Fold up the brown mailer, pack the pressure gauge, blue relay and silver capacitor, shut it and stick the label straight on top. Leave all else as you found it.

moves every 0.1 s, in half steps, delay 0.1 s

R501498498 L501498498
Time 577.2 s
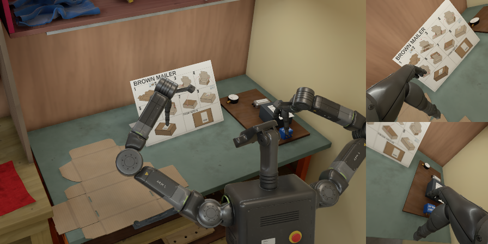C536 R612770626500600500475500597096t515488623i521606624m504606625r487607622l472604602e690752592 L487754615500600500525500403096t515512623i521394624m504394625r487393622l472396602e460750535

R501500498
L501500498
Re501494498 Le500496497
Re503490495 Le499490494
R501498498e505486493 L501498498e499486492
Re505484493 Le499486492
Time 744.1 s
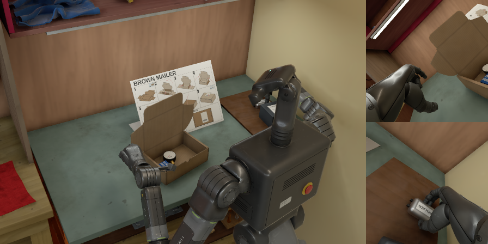C536 R607797710500600500465500594043t515514625i524573626m507572626r490540566l479539560e645751616 L458768559468578554531562428049t515497625i515409625m507456574r490460565l479461559e497788453

R500498497t501515498i499495499m499494498r500500497l500501498
Rt502523496i499492498m499490497l501500497
Rt502523496i499490498m499490497r500500497l501501497
Rt502523495i499488497m500488496r500500497l501501497
Rr500500497
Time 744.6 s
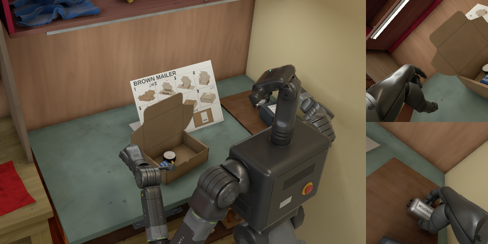C536 R607797710500600500465500594040t515516624i524572625m506571625r490540563l479539557e646751616 L458768559468578554531562428049t515497625i515409625m507456574r490460565l479461559e497788453

Rr500500497l500500498
Rt501523496i499489498r500500497l500500498
hold
R498490499r500501497l500501498e505492503
R498480499
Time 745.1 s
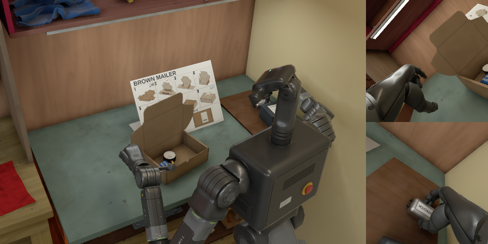C536 R607797710500600500465500594040t515516624i524571625m507571625r490540559l479540553e646751616 L458768559468578554531562428049t515497625i515409625m507456574r490460565l479461559e497788453

R498456499
R500428497r500501499l500501499
R498404496
R495396494
R484404481500498500500r499501499l500500499
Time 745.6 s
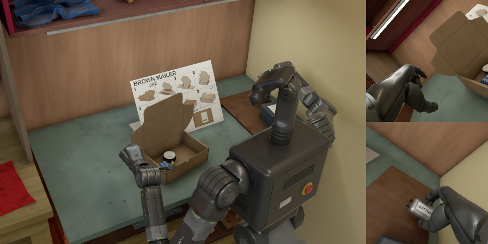C536 R607783710500600500465500594040t515516624i524571625m507571625r490542557l478542551e648746617 L458768560468578554531562428049t515497625i515409625m507456574r490460565l479461559e497788453

R467420460500494500500
R450442436500492500500
R435468418500490500500
R426488407498488499500
R421498403498488499500e515510489
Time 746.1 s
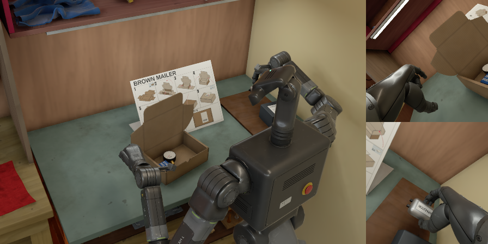C536 R596769697500600501460499592040t515516624i524571625m507571625r490543556l478542551e652743616 L458768559468578554531562428049t515497625i515409625m507456574r490460565l479461559e497788453

R417500398499488502500e509510491
R412502392499488502500e499514494
R409500390499488502500
R407500389498488499500
R406500386498490499500
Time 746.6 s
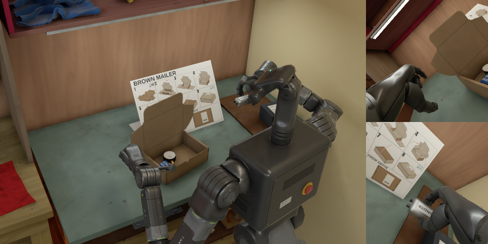C536 R575769672500600501451499587040t515516624i524571625m507571625r490543556l478542551e653746614 L458768559468578554531562428049t515497625i515409625m507456574r490460565l479461559e497788453

R406500386500488500500
R406500386499488502500
R406500386499488502500
R406500390498490499500
R407500396498488499500
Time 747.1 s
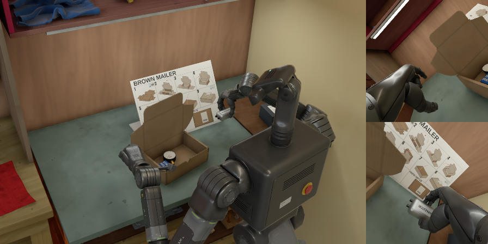C536 R552770644500600500443499582040t515516624i524571625m507571625r490543556l478542551e639754616 L458768559468578554531562428049t515497625i515409625m507456574r490460565l479461559e497788453

R406500400500488500500
R408500404500488500500e405514497
R410500408500488500500
R414500413499488502500
R421506418499490502500
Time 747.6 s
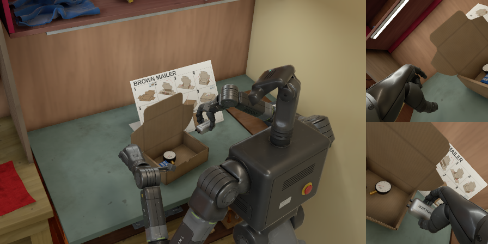C536 R528770620500600500435500576040t515516624i524571625m507571625r490543556l478542551e615758616 L458768559468578554531562428049t515497625i515409625m507456574r490460565l479461559e497788453

R426516424
R441536437t503523495
R459562457
R479584478
R494592491e521534480
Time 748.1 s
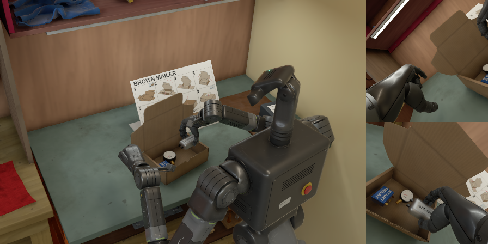C536 R513780605500600500432500574040t515516624i524571626m507571625r490543556l478542551e598763610 L457768559469578554531562428049t515497625i515409625m507456574r490460565l479461559e497788453

R501586498e526528487
R503570502
R503550502
R503532500
R503518500
